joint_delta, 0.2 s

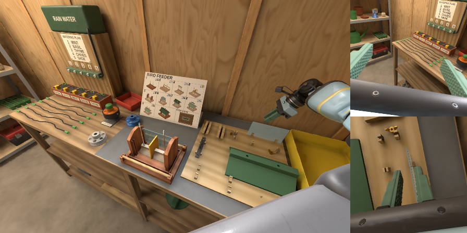R joints 86 66 -81 40 -63 79 -81, 488 -636 153, 31 36 -88, 76 -65 0, 20. L joints 2 40 74 139 -113 79 -7, 285 556 436, 98 19 -9, 17 -97 -16, 110. Torso joints 515. Base. Head -16 38. Camera 98 -24 592, 76 -22 -62, -28 -96 0

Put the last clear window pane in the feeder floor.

R501500500499498500500500 B500500500
